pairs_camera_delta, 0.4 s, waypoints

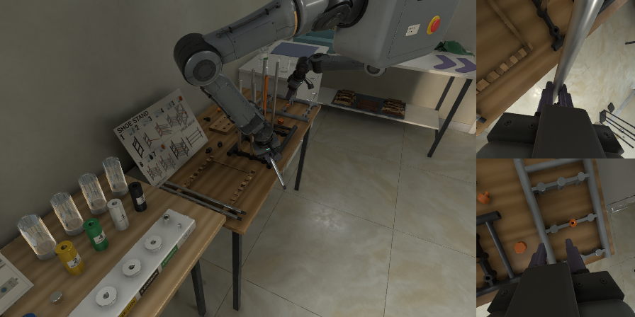R 299 -365 1632, -16 53 84, 56 -65 52, 40. L 130 -4 1143, 27 46 84, 91 -42 -6, 15. Base. Camera 862, 0 -78 -62

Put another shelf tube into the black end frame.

R: position x=+0 y=+0 z=+0 | L: position x=+76 y=-99 z=+102 rotation rx=+20.0 ry=-2.2 rz=+16.1 grip=-15 | base forward=+0 left=+0 turn_left=+0.0
